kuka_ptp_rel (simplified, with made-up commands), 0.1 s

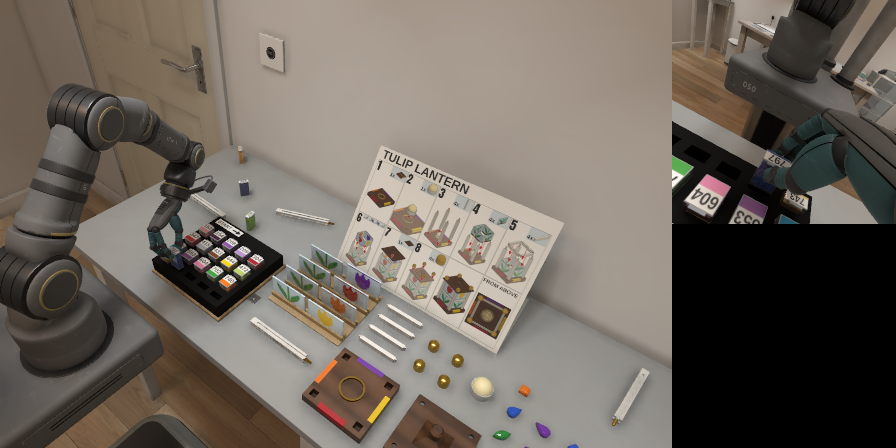R joints -14 36 6 102 -4 89 -148, 326 62 892, -11 -36 -93, -99 6 9, 8, tips 13 29 105, 18 48 106, 4 50 105. Torso joints 547. Base. Camera -56 -651 1627, 61 45 -65, 62 -78 5

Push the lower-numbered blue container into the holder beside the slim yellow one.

GRIP(0.0)
